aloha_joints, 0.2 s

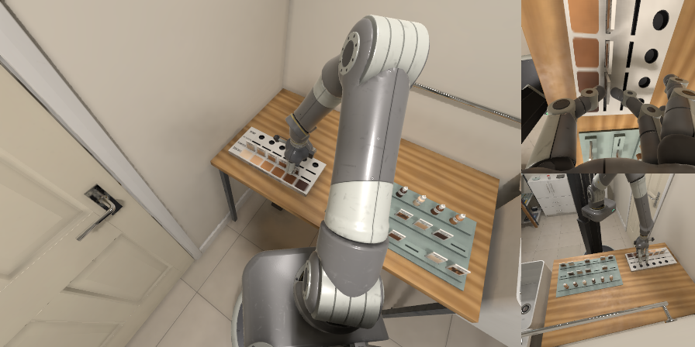R joints 14 41 13 115 -39 27 58, 566 -47 78, 9 -7 -99, 77 -63 11, 8, tips 0 -17 176, 30 101 174, 0 14 178, -30 110 169. Torso joints 797. Base. Camera 10 151 894, 55 -5 -84, -9 -100 0
[0.246, 0.718, 0.225, 1.999, -0.688, 0.465, 1.013, 0.05, 0.000, -0.017, 0.176, 0.030, 0.101, 0.174, 0.000, 0.014, 0.178, -0.030, 0.110, 0.169, 0.797, 0.000, 0.000, 0.000]

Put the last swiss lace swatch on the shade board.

[0.265, 0.683, 0.244, 2.010, -0.676, 0.494, 0.983, 0.06, 0.000, -0.018, 0.175, 0.030, 0.116, 0.164, 0.000, 0.015, 0.178, -0.030, 0.122, 0.159, 0.797, 0.000, 0.000, 0.000]
